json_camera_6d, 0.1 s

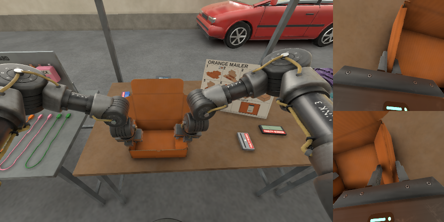R 78 129 670, -13 43 89, 99 8 11, 38. L -164 150 685, -1 43 90, 100 -1 2, 9. Base. Camera 617, 0 -71 -70
{"right": {"position": [0.078, 0.129, 0.670], "rotation": [0.022, -0.900, 0.436, 0.991, 0.076, 0.106], "gripper": 0.038}, "left": {"position": [-0.164, 0.150, 0.685], "rotation": [-0.021, -0.902, 0.432, 1.000, -0.014, 0.018], "gripper": 0.009}, "base": [0.000, 0.000, 0.000]}

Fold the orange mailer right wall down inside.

{"right": {"position": [0.076, 0.145, 0.686], "rotation": [-0.025, -0.899, 0.436, 0.999, -0.011, 0.034], "gripper": 0.028}, "left": {"position": [-0.163, 0.151, 0.688], "rotation": [-0.021, -0.898, 0.439, 1.000, -0.015, 0.017], "gripper": 0.004}, "base": [0.000, 0.000, 0.000]}
